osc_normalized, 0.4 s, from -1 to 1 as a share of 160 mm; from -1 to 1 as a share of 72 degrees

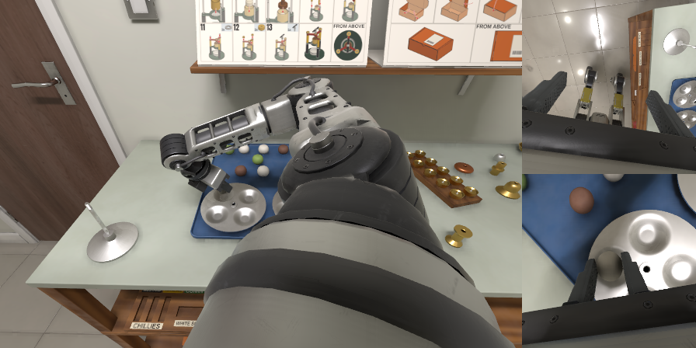R 345 -483 56, -13 -51 -85, -97 24 0, 34. L 462 48 434, 0 0 -100, 0 -100 0, 110. Base. Head -69 40. Camera 71 -79 496, 28 -72 -64, -93 -36 0

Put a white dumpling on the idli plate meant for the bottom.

[0.003, 0.002, -0.095, 0.000, 0.000, 0.000, 0.06, 0.000, 0.000, 0.000, 0.000, 0.000, 0.000, -1.00, 0.000, 0.000, 0.000, 0.000, 0.000]
